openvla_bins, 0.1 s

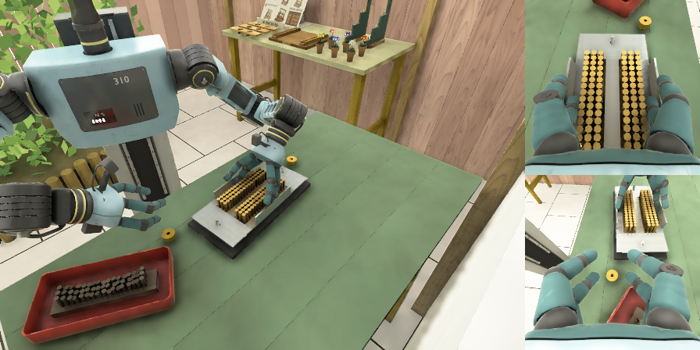R -240 63 635, 52 7 85, 77 39 -51, 39, tips 19 -27 131, 19 28 131, -19 28 131, -19 -28 131. L -30 35 764, -46 89 1, -76 -40 51, 112, tips 19 67 131, 19 -68 131, -19 -60 133, -19 60 133. Base. Camera 582, -3 -77 -64

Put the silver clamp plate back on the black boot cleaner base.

128 128 128 128 128 128 83 128 130 128 128 127 128 128 126 128 128 129 128 128 128 128 128 128 128 255 128 126 128 128 131 128 128 130 128 128 126 128 128 128 128
